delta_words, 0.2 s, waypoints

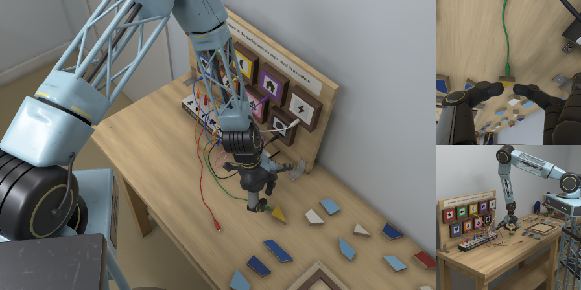R 150 1095 617, 32 94 -11, 45 -5 89, 16, tips 0 -21 157, 30 125 157, 0 19 160, -30 125 157. Base. Camera 1156, 0 80 60, 100 0 0

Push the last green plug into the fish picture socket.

R left 2 down 10 away 2 tipaway 0 open 1t500500500i500499501m500500500r500500500 B500500500
